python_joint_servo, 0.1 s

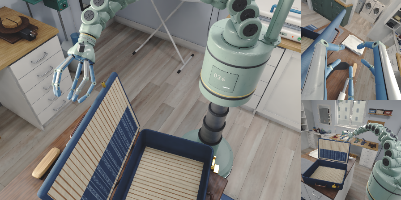R joints 56 22 -4 11 65 18 29, 691 -389 447, 81 16 -57, -10 -91 -41, 73, tips 0 -43 192, 41 -13 191, 25 34 191, -25 34 191, -41 -13 191. Torso joints 421. Camera 1036 176 1106, -55 -36 -75, -54 84 0
arm.servo_j([0.972, 0.385, -0.074, 0.190, 1.128, 0.320, 0.498])
arm.gripper.move(0.073)
arm.move_thumb(0.000, -0.043, 0.192)
arm.move_index(0.041, -0.013, 0.191)
arm.move_middle(0.025, 0.034, 0.191)
arm.move_ring(-0.025, 0.034, 0.191)
arm.move_little(-0.041, -0.013, 0.191)
torso.move(0.421)

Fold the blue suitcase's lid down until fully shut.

arm.servo_j([0.948, 0.376, -0.077, 0.210, 1.150, 0.313, 0.497])
arm.move_index(0.041, -0.013, 0.192)
arm.move_middle(0.025, 0.035, 0.192)
arm.move_ring(-0.025, 0.035, 0.192)
arm.move_little(-0.041, -0.013, 0.192)
